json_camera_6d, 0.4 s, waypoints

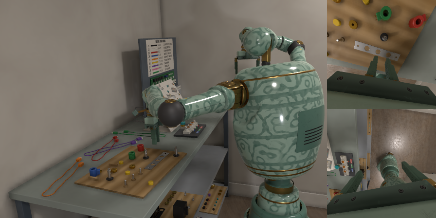R 489 -219 1664, 6 97 23, 100 -5 -6, 110. L -35 142 1283, 6 97 25, 36 -25 90, 22. Base. Camera 537, -6 -97 -23
{"right": {"position": [0.489, -0.219, 1.664], "rotation": [0.045, -0.233, 0.972, 0.997, -0.046, -0.057], "gripper": 0.110}, "left": {"position": [-0.035, 0.142, 1.283], "rotation": [-0.933, -0.033, 0.359, 0.356, -0.255, 0.899], "gripper": 0.022}, "base": [0.000, 0.000, 0.000]}

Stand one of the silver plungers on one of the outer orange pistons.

{"right": {"position": [0.489, -0.219, 1.664], "rotation": [0.045, -0.234, 0.971, 0.997, -0.046, -0.057], "gripper": 0.110}, "left": {"position": [-0.100, 0.192, 1.152], "rotation": [-0.935, -0.034, 0.353, 0.350, -0.245, 0.904], "gripper": 0.022}, "base": [0.000, 0.000, 0.000]}
